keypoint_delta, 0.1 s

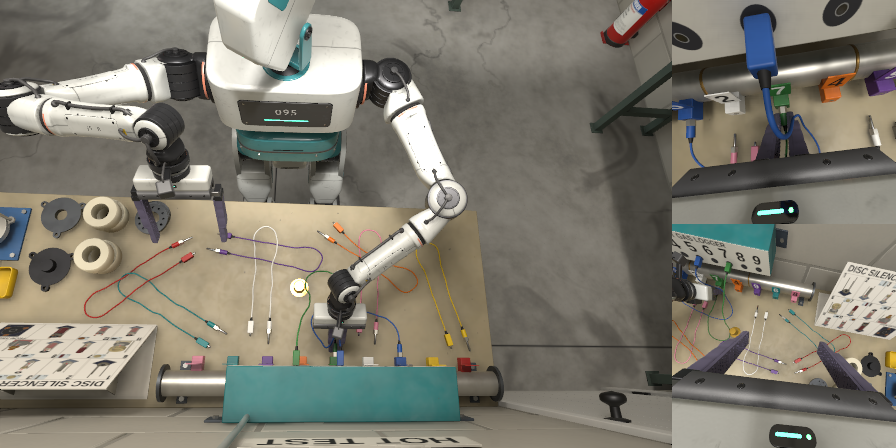R -231 836 250, 2 90 -44, -100 0 -4, 128. L 103 1145 38, 0 88 -48, -100 0 0, 12. Base. Camera 1214, 9 94 32, 100 -9 0

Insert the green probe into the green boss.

R500500501 L500499503483500500517500500 B500500500
